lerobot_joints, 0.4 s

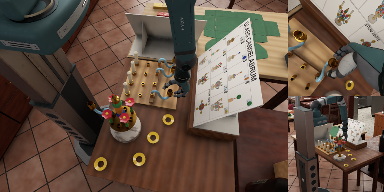R joints -7 75 92 13 7, 476 68 116, -60 0 -80, 80 -1 -60, 54, tips 15 13 125, 24 81 125, 7 81 125. Torso joints 936. Base. Camera 474 -380 799, -15 50 -86, 98 21 -5
{"j1.pos": -6.6, "j2.pos": 75.4, "j3.pos": 91.9, "j4.pos": 12.6, "j5.pos": 7.0, "grip.pos": 56, "thumb_x.pos": 15.0, "thumb_y.pos": 12.7, "thumb_z.pos": 124.5, "index_x.pos": 24.0, "index_y.pos": 81.4, "index_z.pos": 125.2, "middle_x.pos": 6.7, "middle_y.pos": 81.3, "middle_z.pos": 125.2, "t1.pos": 936.0, "forward.pos": 0.0, "left.pos": 0.0, "turn_left.pos": 0.0}

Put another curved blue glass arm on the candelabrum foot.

{"j1.pos": -6.7, "j2.pos": 78.2, "j3.pos": 90.3, "j4.pos": 11.6, "j5.pos": 6.9, "grip.pos": 56, "thumb_x.pos": 15.1, "thumb_y.pos": 13.2, "thumb_z.pos": 124.5, "index_x.pos": 23.9, "index_y.pos": 81.0, "index_z.pos": 125.9, "middle_x.pos": 6.7, "middle_y.pos": 81.5, "middle_z.pos": 125.2, "t1.pos": 936.0, "forward.pos": 0.1, "left.pos": 0.0, "turn_left.pos": 0.0}
